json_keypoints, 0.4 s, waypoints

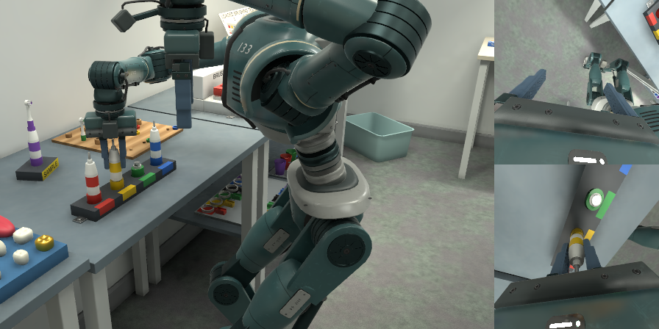R 418 -21 889, 0 0 -100, -99 -10 0, 26. L 233 345 1138, 0 0 -100, 0 -100 0, 110. Base. Camera 199 1117 1381, -7 -91 -40, -100 8 1
{"right": {"points": [417.9, -21.1, 1009.1, 440.7, -18.7, 889.1, 395.2, -23.2, 889.1]}, "left": {"points": [233.0, 345.2, 1258.0, 233.0, 280.2, 1138.0, 233.0, 410.2, 1138.0]}, "base": [0.0, 0.0, 0.000]}

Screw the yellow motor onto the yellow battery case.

{"right": {"points": [417.8, -21.1, 1007.1, 438.7, -19.4, 887.1, 397.2, -22.5, 887.1]}, "left": {"points": [233.4, 345.3, 1257.9, 233.4, 280.2, 1137.9, 233.4, 410.2, 1137.9]}, "base": [-0.1, -0.1, 0.000]}
